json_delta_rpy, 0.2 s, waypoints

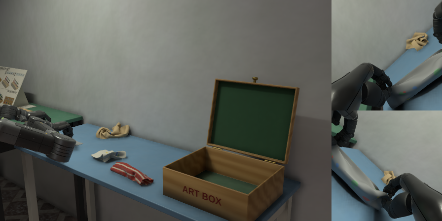R 549 -76 46, 49 0 -87, 86 14 49, 0, tips 17 45 121, 24 60 125, 6 60 125, -10 42 56, -22 42 51. L 560 122 64, 49 0 -87, -86 14 -49, 0, tips 17 -46 121, 23 -59 125, 5 -55 124, -10 -43 56, -22 -42 51. Base. Camera -429 -1535 615, 75 62 -25, 64 -77 -1

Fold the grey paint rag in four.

{"right": {"position": {"x": 13.5, "y": 2.0, "z": 11.0}, "rotation": {"roll": -0.3, "pitch": 1.2, "yaw": 0.0}, "grip": 0.01, "thumb": {"thumb_x": 0.0, "thumb_y": 10.1, "thumb_z": -4.1}, "index": {"index_x": -1.7, "index_y": -8.6, "index_z": -3.3}, "middle": {"middle_x": -0.2, "middle_y": -7.5, "middle_z": -3.4}, "ring": {"ring_x": -0.5, "ring_y": -0.5, "ring_z": 0.5}, "little": {"little_x": 0.6, "little_y": -0.7, "little_z": 0.3}}, "left": {"position": {"x": 4.0, "y": 2.4, "z": -1.5}, "rotation": {"roll": 0.1, "pitch": 0.5, "yaw": 0.0}, "thumb": {"thumb_x": 0.4, "thumb_y": -10.8, "thumb_z": -4.9}, "index": {"index_x": -0.9, "index_y": 8.4, "index_z": -3.2}, "middle": {"middle_x": -0.1, "middle_y": 6.1, "middle_z": -2.9}, "ring": {"ring_x": -0.5, "ring_y": 0.3, "ring_z": 0.1}, "little": {"little_x": 0.4, "little_y": 0.0, "little_z": 0.1}}, "base": {"forward": 0.3, "left": 0.2, "turn_left": 0.0}}
